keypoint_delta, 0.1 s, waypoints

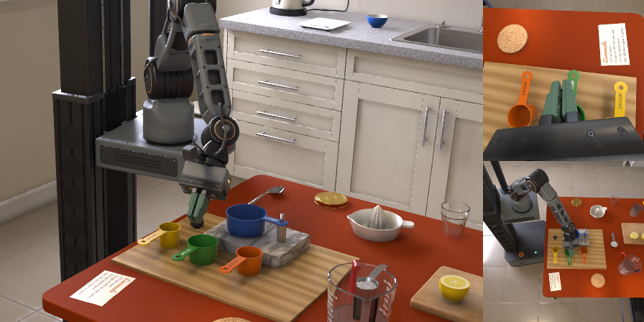R -70 682 1523, -23 71 -66, -96 -4 29, 3. Base. Camera 818, 1 35 94, 100 -4 0

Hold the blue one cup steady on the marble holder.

R498544488515491476430489528 B500500500
